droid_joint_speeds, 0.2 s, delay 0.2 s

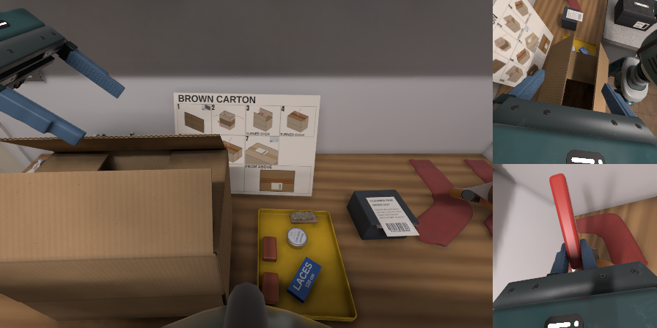R joints 71 94 -90 88 28 -28 -62, 474 -703 195, 71 -52 -47, -70 -41 -59, 22. L joints 122 70 -96 109 139 -79 -45, 384 199 403, 2 -67 -74, -100 -2 -1, 110. Torso joints 482. Base. Head 0 42. Camera 113 -1 547, 74 0 -67, 0 -100 0

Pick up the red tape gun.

[0.30, 0.07, -0.14, 0.10, -1.87, 0.15, 1.71, 1.00, 0.00, 0.00, 0.00, 0.00, 0.00, 0.00, 0.00, 0.00, 0.000, 0.000, 0.000, 0.00, 0.00, 0.00]
